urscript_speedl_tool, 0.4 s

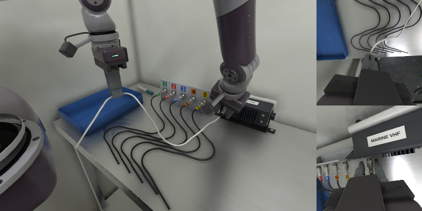R 204 314 483, 12 86 50, 74 26 -63, 30. L -129 191 417, 1 100 0, 58 0 -82, 4. Base. Camera 373, -3 50 87, 100 6 0

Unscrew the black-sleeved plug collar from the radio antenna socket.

speedl(in_tool([-0.002, 0.004, 0.000, 1.41, -0.01, 0.71]), a=5) # right
rq_move(173) # right
speedl(in_tool([0.000, 0.001, 0.000, 0.00, 0.00, 0.00]), a=5) # left
rq_move(255) # left
set_base([0.000, 0.000, 0.000])
